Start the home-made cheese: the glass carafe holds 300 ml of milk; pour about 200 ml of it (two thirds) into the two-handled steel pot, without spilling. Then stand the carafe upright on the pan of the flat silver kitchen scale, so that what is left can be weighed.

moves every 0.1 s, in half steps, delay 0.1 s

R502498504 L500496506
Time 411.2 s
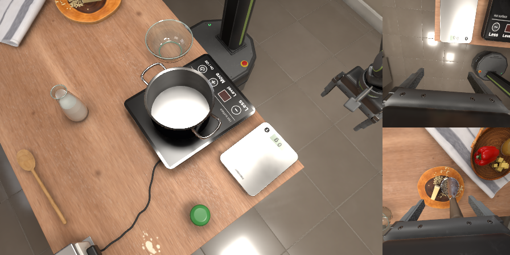C569 R383668483500600500443500582110e434640529 L603669324500600500443500582110e616598396

R500498504 L492496505
L477494506498500502500
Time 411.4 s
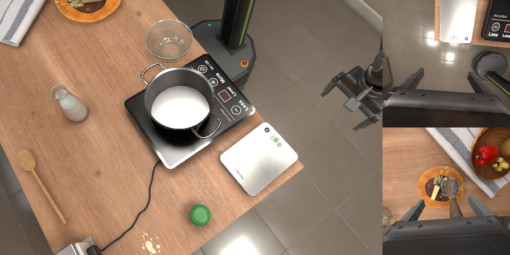C569 R383668483500600500443500582110e434640529 L602668325500600500443500582110e616598396

R496496506 L457490507496500504500
R494492506 L439486507496500506500
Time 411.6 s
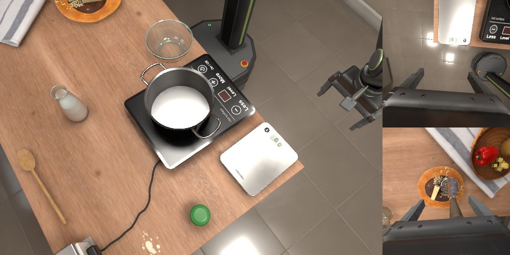C569 R383668483500600500443500582110e433640529 L597668325499600499443500582110e616597396

R491490507 L421484508495500510500
R491490507 L407482509493502511500
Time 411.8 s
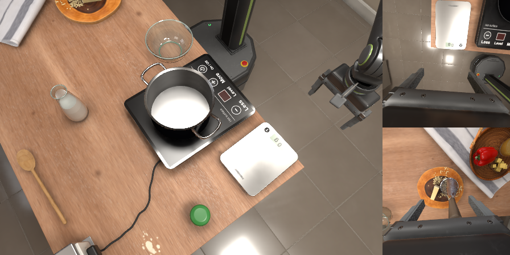C569 R382667483500600500443500582110e432639529 L589666325495600497443500582110e616597395

R489488507 L399480510491502511500
R487484509 L395480510491500513500
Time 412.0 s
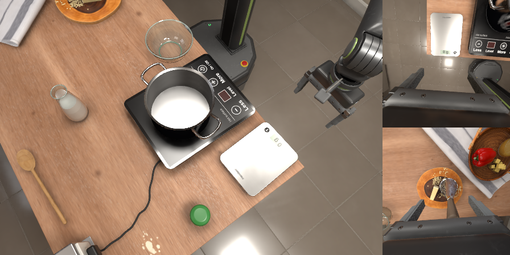C569 R380666484500600500443500582110e431638529 L577665326491599494444500583110e615597394

R485484511 L395482512491500515500
R483484511 L395480512491502515500
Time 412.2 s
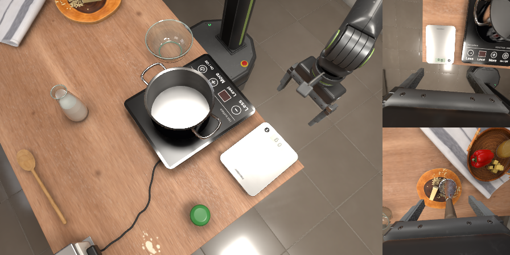C569 R378664485500600500443500582110e430636530 L565663326486599491443500583110e613600394

R481480511 L397480514491502515500
R481480511 L397480514489502517500
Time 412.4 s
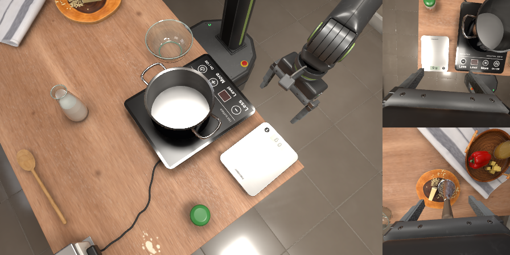C569 R377663485500600500443500582110e429635530 L556661327482598488444500583110e612601393

R481480513 L395482514489500517500
R479478512 L394482516488500519500
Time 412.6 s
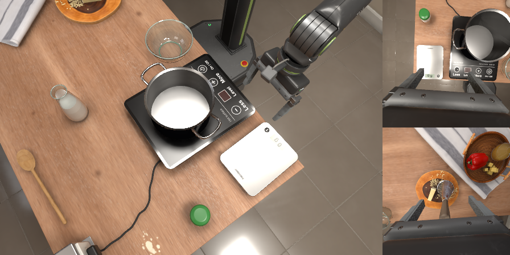C569 R374660486500600500443500582110e427632530 L542659329474595483444500583110e607607392

R477478512 L394480518488502519500
R477476512 L396480518488502519500
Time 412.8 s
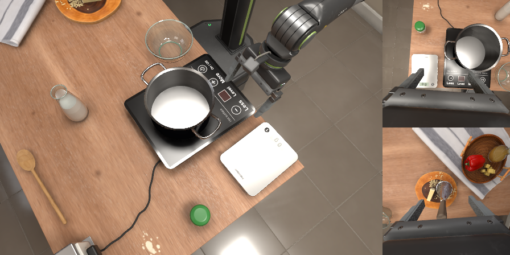C569 R371658487500600500443500582110e425629530 L530657330467592479445499583110e603613391

R477476514 L396480518488502519500
R479476514 L396482520489502517500
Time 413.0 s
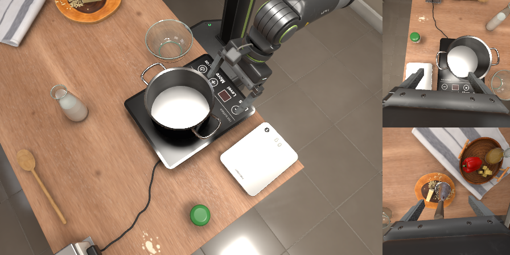C569 R369656488500600500443500582110e424627531 L521656331462590477445499584110e600615390

R477476514 L396482522487502517500
R477476514 L396480524486500519500
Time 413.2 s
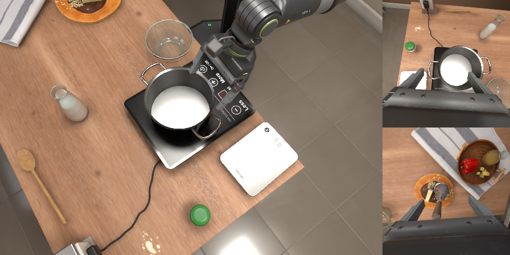C569 R366653489500600500443500582110e422624531 L509654333457586473446499584110e593621390

R479476512 L398480526488500519500
R477476512 L398482528488502519500
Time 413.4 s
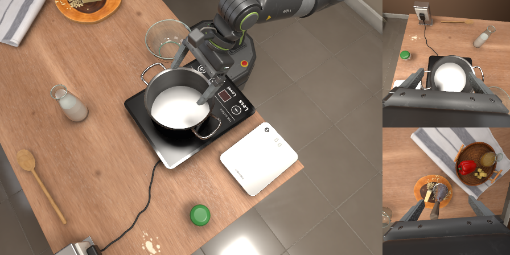C569 R364651490500600500443500582110e421621531 L497652336451581469446499584110e586628390

R477478514 L398482528489502517500
R479478514 L399482530489502517500
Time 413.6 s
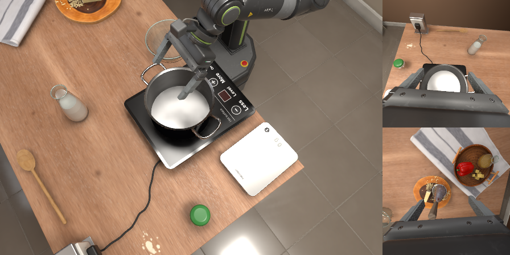C569 R361648491500600500443500582110e419617531 L485650339445576466447499585110e578633392

R481478513 L401482532489502517500
R481478513 L401484534489500517500
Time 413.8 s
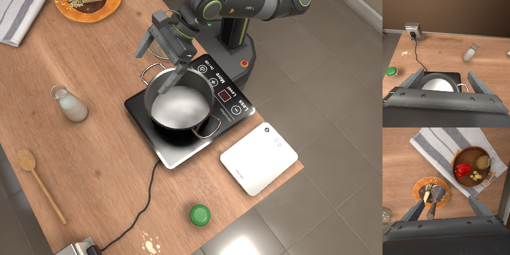C569 R358646493500600500443500582110e417612531 L471648342439570463447499585110e564641395

R483480513 L401484536489500515500
R485482511 L403484541491500515500
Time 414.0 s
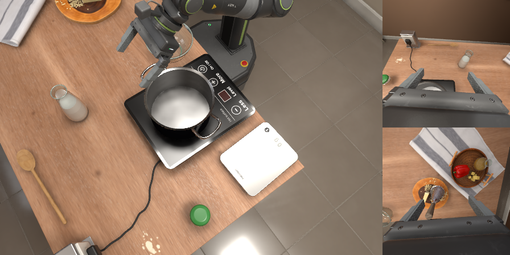C569 R355644494500600500443500582110e416609531 L460647346435564460447500585110e554645399

R485482511 L404484543491502515500
R487482511 L406486543491502513500
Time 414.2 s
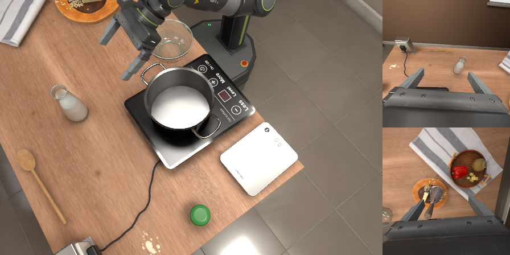C569 R353642494500600500443500582110e415605530 L449645351431559458448499585110e545648404

R491484511 L412486543491500511500
R493486510 L421488542493500510500
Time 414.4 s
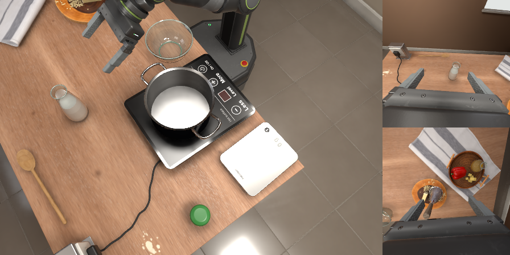C569 R351640495500600500443500582110e415602530 L439644355429555457448500585110e535649409

R495488508 L437490535495500508500
R498490506 L454492528498500506500
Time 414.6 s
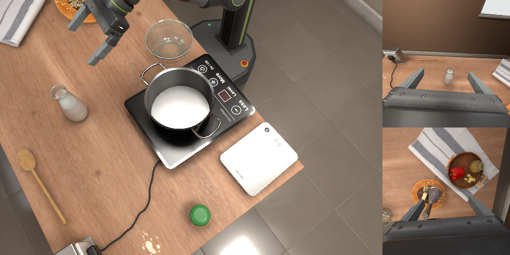C569 R350639496500600500443500582110e414599529 L431643359427552456448500585110e529650413

R502492504 L470494520498500504500
R504492502 L485498511
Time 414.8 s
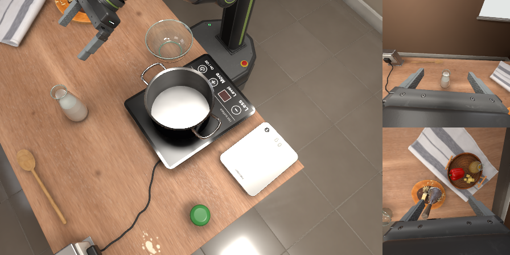C569 R349639496500600500443500582110e414597529 L427643362426551455448500585110e525650416

L496498506
hold
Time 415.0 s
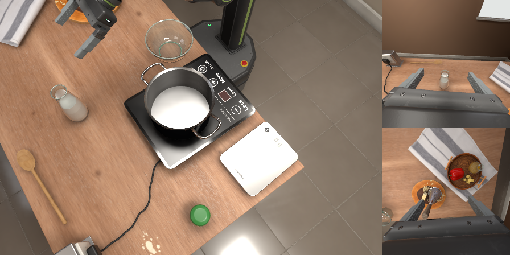C569 R348638496500600500443500582110e414595529 L426643362426551455448500585110e525650416

R510498505
hold
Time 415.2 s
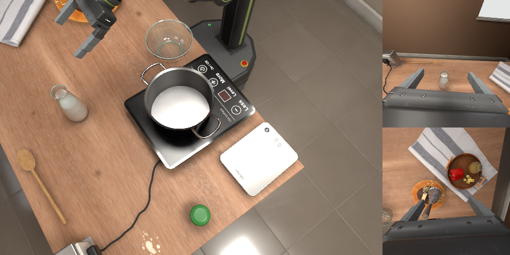C569 R349638496500600500443500582110e414596529 L426643362426551455448500585110e524650416

hold
hold
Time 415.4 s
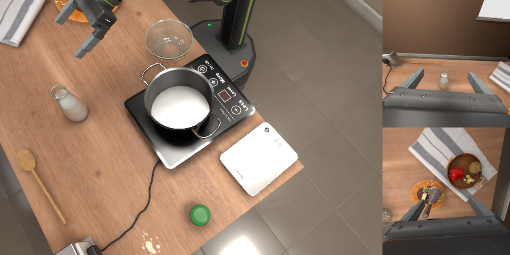C569 R349638496500600500443500582110e414596529 L426643362426551455448500585110e525650416

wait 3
L506496502
hold
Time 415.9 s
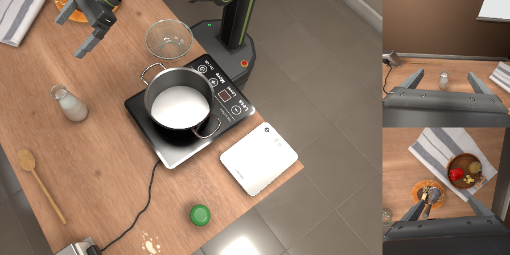C569 R349638496500600500443500582110e414596529 L426642362426550455448500585110e525650416

hold
hold
L502500500
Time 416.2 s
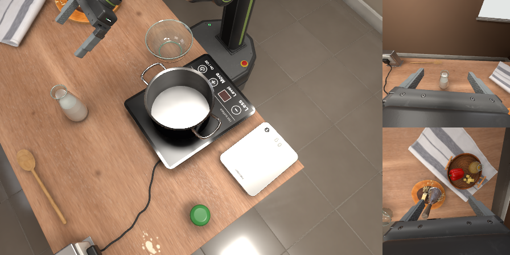C569 R349638496500600500443500582110e414596529 L426642362426550455448500585110e525650416

R508506505e500494494 L502506500e496504498
R508516505e500506494 L502516502e496516498
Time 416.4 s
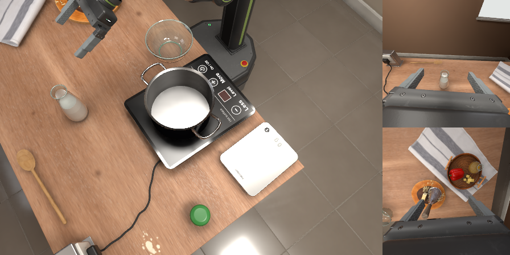C569 R349639496500600500443500582110e414597529 L426643362426550455448500585110e525650416

R508528503e500516494 L502528502e496526500
R508536503e500524494 L502536502e496534500
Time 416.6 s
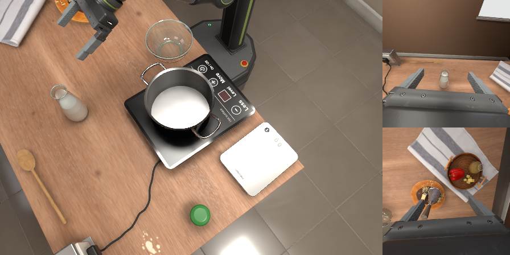C569 R349641496500600500443500582110e414598529 L426645362426550455448500585110e525652416

R508546503e500532494 L502546500e498540502
R508548505e500534494 L502548500e498542502
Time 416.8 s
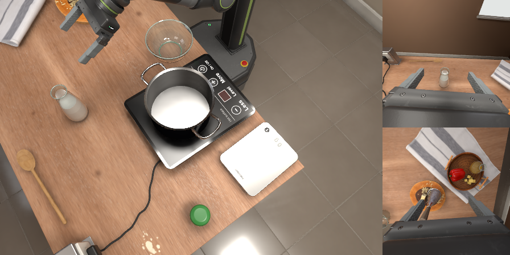C569 R349646496500600500443500582110e414602529 L426650362426551455448500585110e525656416

R510546505e500534494 L504544502e498540500
R510542505e500530494 L504540502e496538500
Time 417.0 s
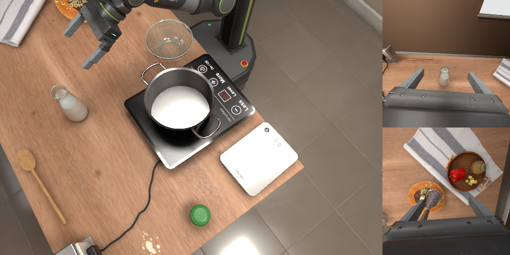C569 R348653496500600500443500582110e414610529 L426657362426550455448500585110e525664417

R510538503e501528492 L504538502e496536500
R508534503e501524492 L502536500e494536498
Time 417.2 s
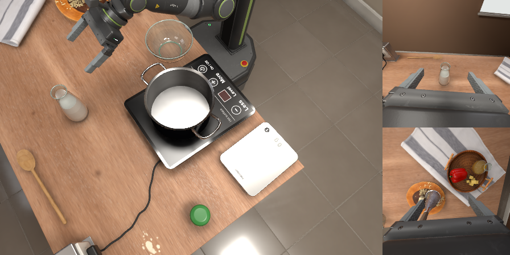C569 R349658496500600500443500582110e414615529 L426662362426550455448500585110e525668417

R508540503e500528494 L502540500e496538500
R508538503e500528494 L502538500e496536500
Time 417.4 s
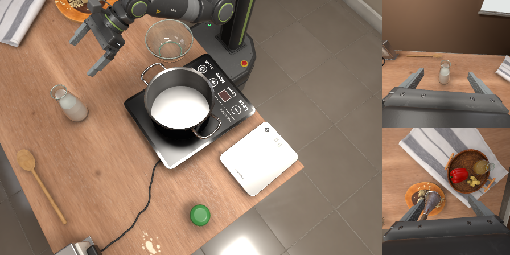C569 R349662496500600500443500582110e414619529 L426666362426550455448500585110e525673417

R508538503e500528494 L502538502e496536500
R508536505e500528494 L504536502e496536500
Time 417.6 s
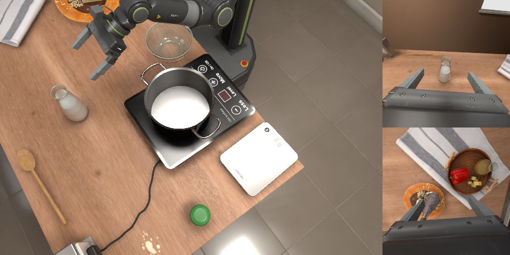C569 R349665496500600500443500582110e414621529 L426670362426550455448500585110e525675417

R508536505e500528494 L504536502e496536500
R508538505e500528494 L502538500e496536500
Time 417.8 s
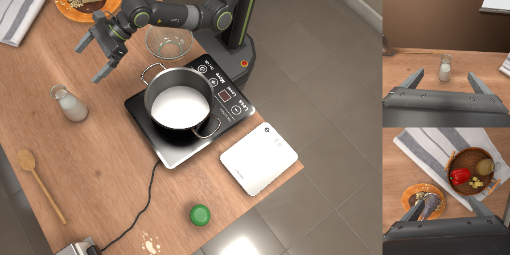C569 R349671496500600500443500582110e414628529 L426675362426550455448500585110e525681417

R508536503e500526494 L502536500e496536498
R508538503e500528494 L502538502e496538500
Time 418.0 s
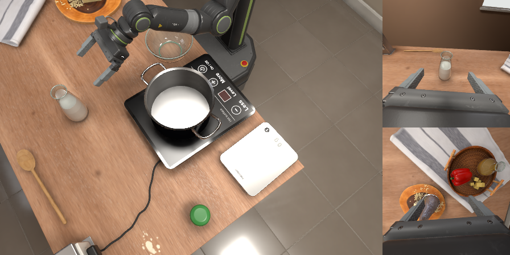C569 R349675496500600500443500582110e414632529 L426680362426550455448500585110e525686417

R508538503e500530494 L502538502e496538500
R508536505e500528494 L502536500e496536498
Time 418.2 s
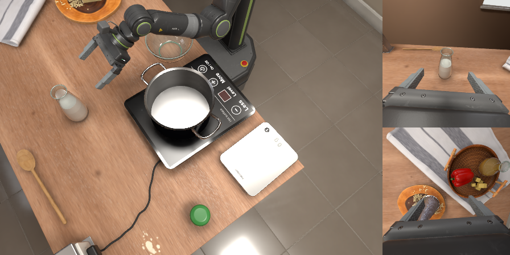C569 R349680496500600500443500582110e414637529 L426684362426550455448500585110e525691417

R508526505e500522494 L502526500e494532496
R508514503e500510494 L502516502e494522496
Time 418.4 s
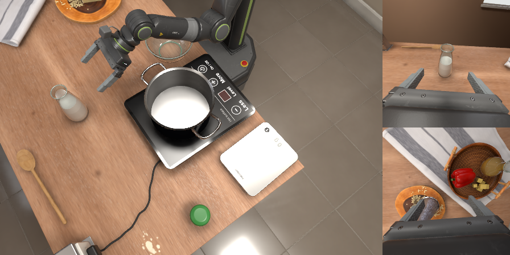C569 R349684496500600500443500582110e414641529 L426688362426551455448500585110e525695416

R508504503 L502504502
hold
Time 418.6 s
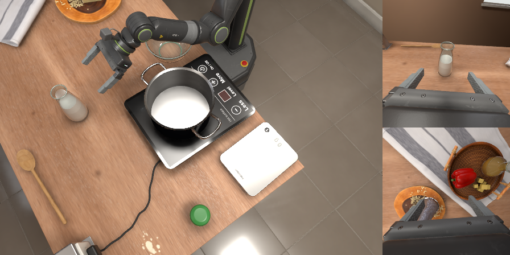C569 R349684496500600500443500582110e414642529 L426689362426551455448500585110e525696416

hold
hold
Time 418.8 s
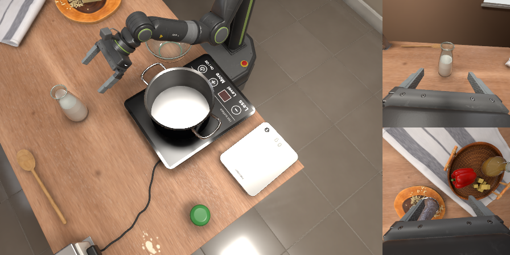C569 R349684496500600500443500582110e414642529 L426688362426550455448500585110e525696416

hold
L490506493
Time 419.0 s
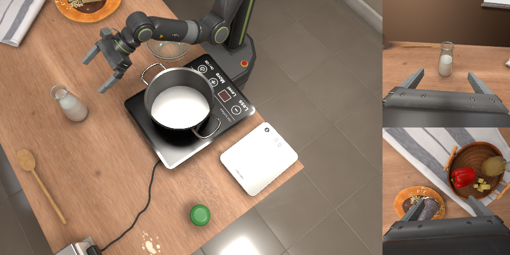C569 R349684496500600500443500582110e414642529 L426688362426551455448500585110e525696416

L477514484
L462524477
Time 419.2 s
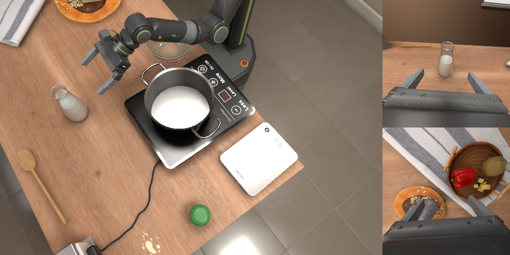C569 R349684496500600500443500582110e414642529 L424689361426550455448500585110e524695416

L452530472
L448532470
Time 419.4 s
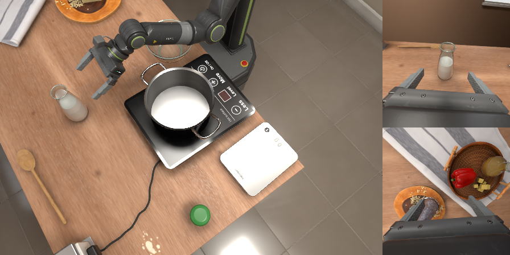C569 R349684496500600500443500582110e414642529 L419693358426551455448500585110e521693416

L448534468
L454532472
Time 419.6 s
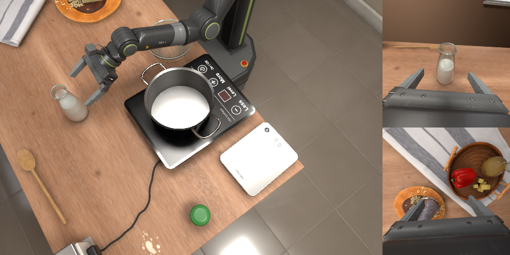C569 R349684496500600500443500582110e414642529 L413697354426551455448500585110e516689415

L458528475
L466522477
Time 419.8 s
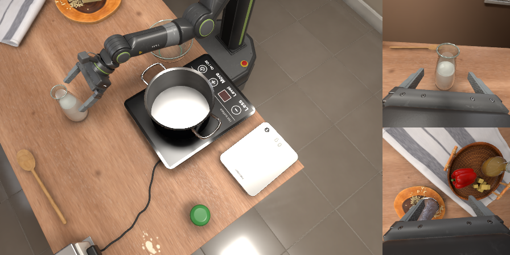C569 R349684496500600500443500582110e414642529 L407701351426551455448500585110e512684415

L471518482
L479514488
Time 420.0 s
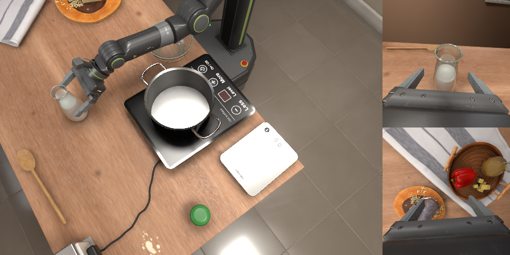C569 R349684496500600500443500582110e414642529 L402704348426551455448500585110e505675414

L489508493
L498502498
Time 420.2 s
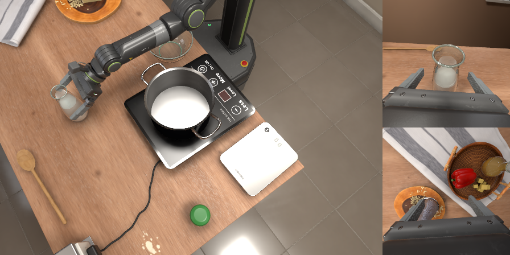C569 R349684496500600500443500582110e414642529 L400705347426550455448500585110e503673413

hold
hold
